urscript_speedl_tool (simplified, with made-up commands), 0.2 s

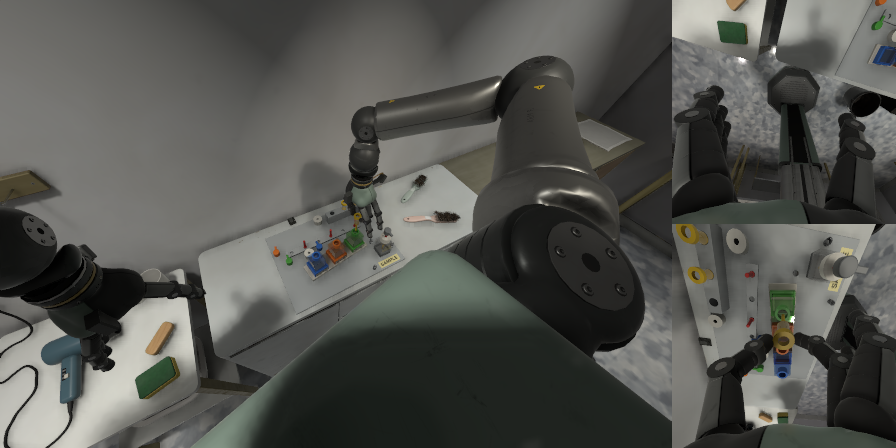R 71 598 482, 0 100 0, 65 0 -76, 20, tips 0 -20 144, 23 78 145, 0 18 146, -23 78 145. L -309 417 109, 0 100 0, 78 0 63, 126, tips 0 76 145, 23 -74 147, 0 -74 147, -23 -74 147. Base. Head -39 53. Camera 797, 0 80 60, 100 0 0

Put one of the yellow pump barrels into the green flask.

right: speedl(in_tool([-0.002, -0.006, 0.066, 0.00, 0.00, 0.00]), a=5)
right: rq_move(244)
right: set_thumb([0.000, 0.000, 0.000])
right: set_index([0.000, 0.000, 0.000])
right: set_middle([0.000, 0.000, 0.000])
right: set_ring([0.000, 0.000, 0.000])
left: speedl(in_tool([0.000, 0.000, 0.000, 0.00, 0.00, 0.00]), a=5)
left: rq_move(0)
left: set_thumb([0.000, 0.000, 0.000])
left: set_index([0.000, 0.000, 0.000])
left: set_middle([0.000, 0.000, 0.000])
left: set_ring([0.000, 0.000, 0.000])
set_base([0.000, 0.000, 0.00])
set_head([0.00, 0.00])
